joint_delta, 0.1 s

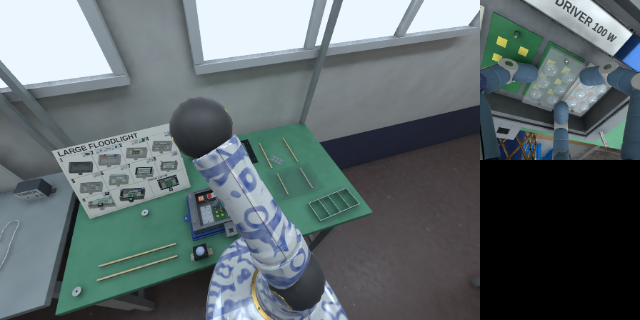R joints -33 38 -24 130 30 17 75, 396 44 845, 1 -10 -99, 0 -99 10, 48, tips 0 -35 136, 26 17 135, -26 17 135. Torso joints 585. Base. Camera 14 129 1605, 61 -19 -77, -29 -96 0

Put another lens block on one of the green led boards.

R504502504500502496498485t500505499i499497499m501497499 B500500500
